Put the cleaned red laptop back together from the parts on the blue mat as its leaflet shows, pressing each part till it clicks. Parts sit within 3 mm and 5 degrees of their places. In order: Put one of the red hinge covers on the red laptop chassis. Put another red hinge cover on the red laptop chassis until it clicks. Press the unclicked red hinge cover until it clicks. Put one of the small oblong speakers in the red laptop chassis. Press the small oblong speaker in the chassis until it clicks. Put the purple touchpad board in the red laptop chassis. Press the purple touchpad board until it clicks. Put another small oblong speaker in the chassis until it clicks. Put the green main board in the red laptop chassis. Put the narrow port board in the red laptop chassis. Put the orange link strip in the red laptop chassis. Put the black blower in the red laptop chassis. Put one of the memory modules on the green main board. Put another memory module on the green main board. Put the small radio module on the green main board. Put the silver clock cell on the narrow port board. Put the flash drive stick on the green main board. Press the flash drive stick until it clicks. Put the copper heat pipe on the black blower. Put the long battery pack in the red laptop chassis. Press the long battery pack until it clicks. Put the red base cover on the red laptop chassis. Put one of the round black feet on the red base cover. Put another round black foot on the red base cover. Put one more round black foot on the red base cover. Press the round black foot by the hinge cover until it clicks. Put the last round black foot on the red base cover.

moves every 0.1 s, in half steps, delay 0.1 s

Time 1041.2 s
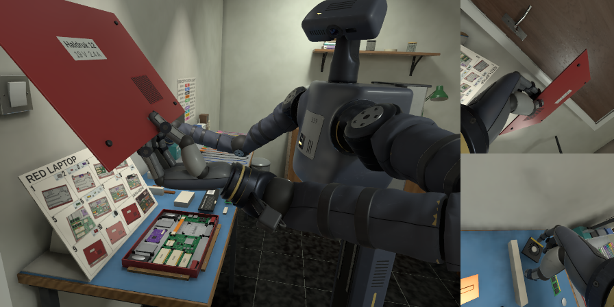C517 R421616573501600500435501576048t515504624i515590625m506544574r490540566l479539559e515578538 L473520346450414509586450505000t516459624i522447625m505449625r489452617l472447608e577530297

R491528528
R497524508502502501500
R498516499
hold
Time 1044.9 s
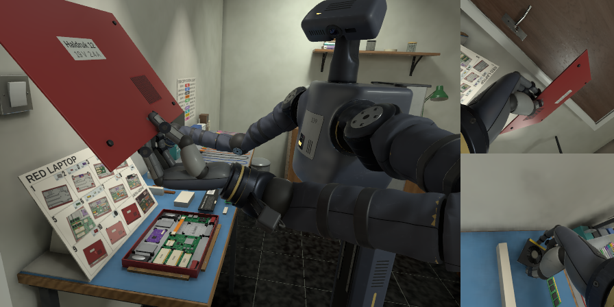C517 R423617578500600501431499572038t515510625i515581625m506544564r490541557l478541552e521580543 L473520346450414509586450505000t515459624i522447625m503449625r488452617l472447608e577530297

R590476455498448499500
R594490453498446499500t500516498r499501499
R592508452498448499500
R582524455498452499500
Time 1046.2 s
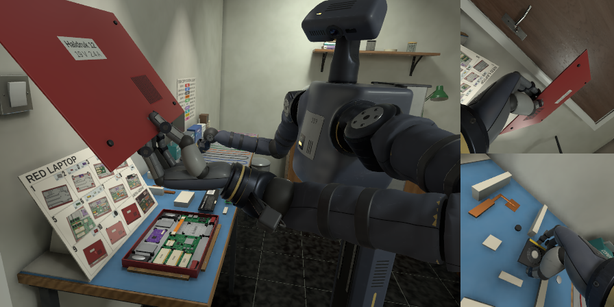C517 R456624563500600501401500516038t515510624i515581625m506545563r490543556l478542551e559584553 L473520346450414509586450505000t515459624i521447625m504449625r488452617l472447608e577531297

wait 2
R500508497499500502500
R500514497496500502500
R500516497
R500512500
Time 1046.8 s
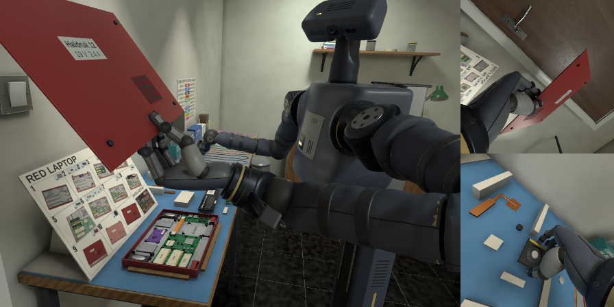C517 R456626563500600499401500516038t515510624i515581625m506545563r490543556l478542551e559585553 L473520346450414509586450505000t515459624i521447625m504449625r488452617l472447608e577531297

R500506500
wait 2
Rt501512499i501489499
Rt500504500i500496500
Rt500499500i500501500
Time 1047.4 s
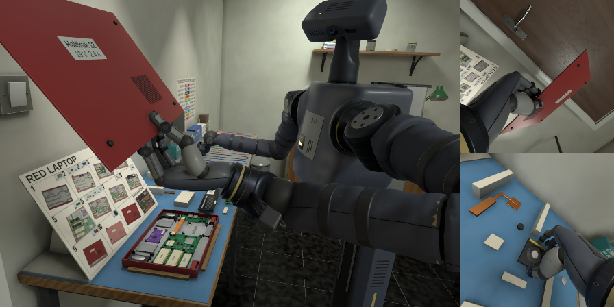C517 R456627562500600499401500516038t515510624i515581625m506545563r490543556l478542551e559586552 L473520346450414509586450505000t515459624i521447625m504449625r488452617l472447608e577531297

Rt500498500i500502500
Rt500497500i500503500
Rt500496500i500504500
Ri500504500m500499505r500500503l501498502
Rt500499500i500503500m500498507r500499503l501498503
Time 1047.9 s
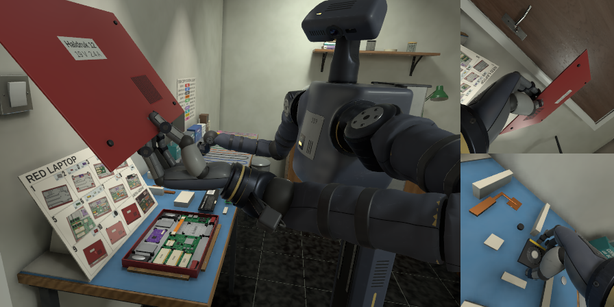C517 R456627562500600499401500516046t515505624i515587626m506544564r490542556l478541552e559586552 L473520346450414509586450505000t515459624i521447625m504449625r488452617l472447608e577531297

Rm500498507r500498507l501498506
R500492500m500500506r500500504
R500482500r500499503
R502486501m500501503r500500502l500500502
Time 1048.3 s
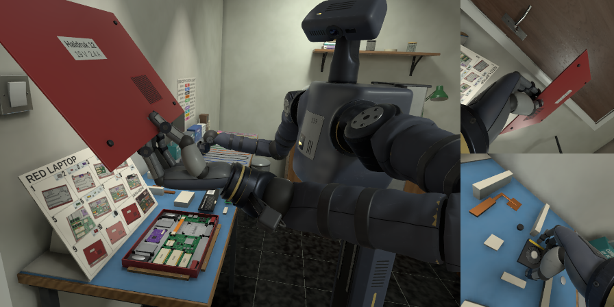C517 R456625562500600499401500516046t515505624i515588626m506543573r490541562l479539557e559585553 L473520346450414509586450505000t515459624i521447625m504449625r488452617l472447608e577531297

Rr500500502l500500502
R500500500r500500502
Rr500500502
R500498500500502500500t500498500i500502500
R500490500500512500500r500499501
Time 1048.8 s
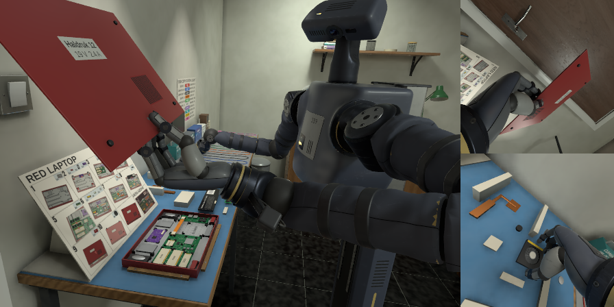C517 R456625563500600499401500517046t515505624i515589626m506544574r490541565l478539559e559585553 L473520346450414509586450505000t515459624i521447625m504449625r488452617l472447608e577531297

R500484500500524500500
R500484500500538500500
R500486500500548500500
R500490500500554500500
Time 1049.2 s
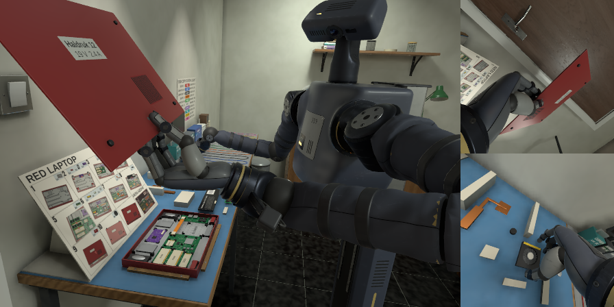C517 R456621563499600499410500543048t515503624i515590626m506544574r490540566l478539559e557588549 L473520346450414509586450505000t515459624i521447625m504449625r488452617l472447608e577531297

R500492500501556498500
R500494500501558498500
R500496500501558498500
R500498500501558498500
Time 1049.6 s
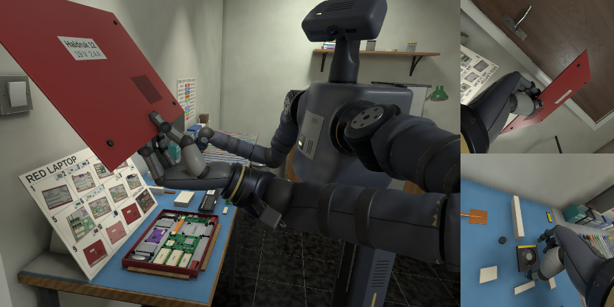C517 R456620563499600499437500577048t515503624i515590626m506544574r490540566l478539559e550594542 L473520346450414509586450505000t515459624i521447625m504449625r488452617l472447608e577531297

R500500500501558498500
R500500500500558500500
R500500500500558500500
R500502500500556497500
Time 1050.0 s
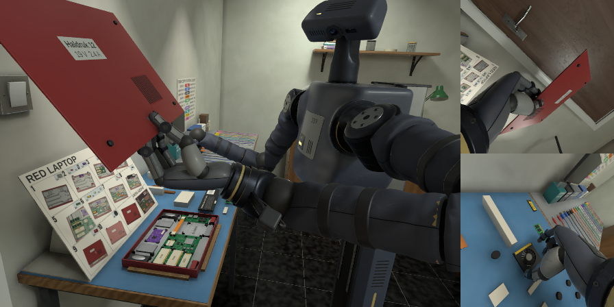C517 R456620563499600500477500597048t515503624i515590626m506544574r490540566l478539559e539597534 L473520346450414509586450505000t515459624i521447625m504449625r488452617l472447608e577531297

R500502500500552497500
R500502500501546498500
R502504501501536498500
R500512500498522499500
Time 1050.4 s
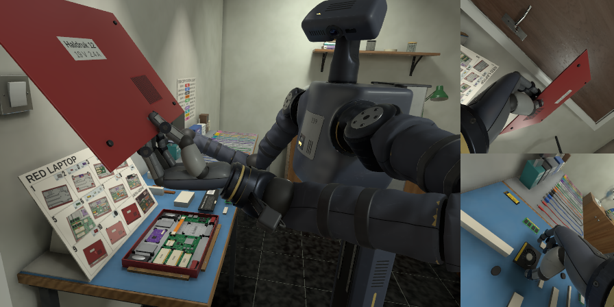C517 R456620563500600500511500599048t515503624i515590626m506544574r490540566l478539559e530596527 L473520346450414509586450505000t515459624i521447625m504449625r488452617l472447608e577531297

R500516500500512500500
R502512501500504500500
hold
hold
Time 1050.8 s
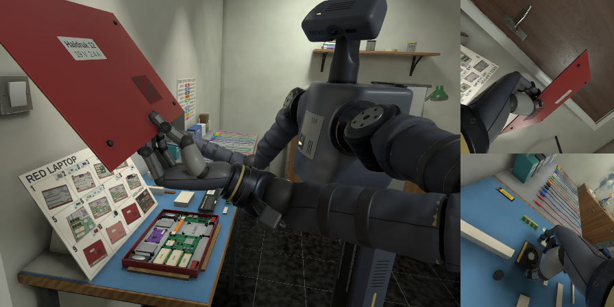C517 R456623563500600500517500599048t515503624i515590626m506544574r490540566l478539559e529597526 L473520346450414509586450505000t515459624i521447625m504449625r488452617l472447608e577531297

hold
hold
R501510498
R501520498500498500500
R501522498
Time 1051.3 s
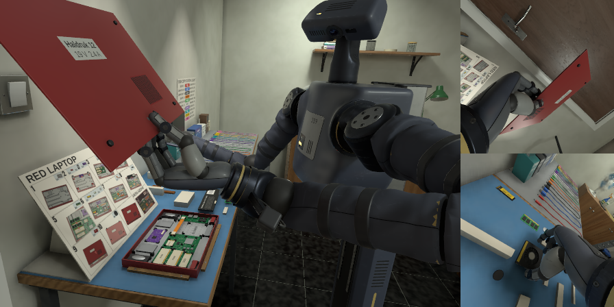C517 R456624563500600500516500599048t515503624i515590626m506544574r490540566l478539559e529597526 L473520346450414509586450505000t515459624i521447625m504449625r488452617l472447608e577531297

R500518500
hold
hold
hold
